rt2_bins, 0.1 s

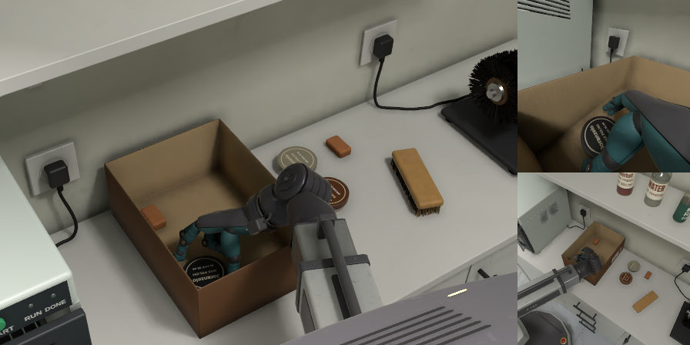R 609 -67 37, -17 46 -87, 93 36 1, 88, tips 15 -4 122, 23 98 120, 6 99 123, -9 31 78, -18 32 71. Camera -147 343 1096, 59 -40 -70, -54 -84 2

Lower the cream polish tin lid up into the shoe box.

0 131 121 142 128 128 128 17 128 129 128 128 128 128 128 127 128 128 128 128 128 128 128
